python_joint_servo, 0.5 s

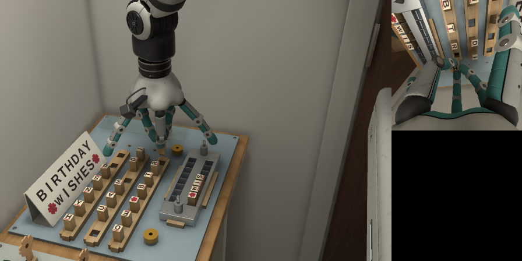R joints 26 44 104 0 32 36, 529 -226 77, 0 0 -100, 47 -88 0, 11, tips 0 -13 146, 102 -33 138, 7 10 146, -9 13 146, -102 -33 138. Torso joints 769. Base. Camera 234 445 597, 25 -78 -57, -95 -31 0
arm.servo_j([0.451, 0.773, 1.817, 0.003, 0.553, 0.626])
arm.gripper.move(0.011)
arm.move_thumb(0.000, -0.013, 0.146)
arm.move_index(0.102, -0.033, 0.138)
arm.move_middle(0.007, 0.010, 0.146)
arm.move_ring(-0.009, 0.013, 0.146)
arm.move_little(-0.102, -0.033, 0.138)
torso.move(0.769)
base.move(0.000, 0.000, 0.000)

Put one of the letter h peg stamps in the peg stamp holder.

arm.servo_j([0.472, 0.660, 1.994, 0.004, 0.490, 1.394])
arm.gripper.move(0.000)
arm.move_thumb(0.000, -0.010, 0.146)
arm.move_index(0.102, -0.034, 0.138)
arm.move_middle(0.007, 0.010, 0.145)
arm.move_ring(-0.007, 0.010, 0.145)
arm.move_little(-0.103, -0.033, 0.137)
base.move(0.000, 0.000, 0.001)
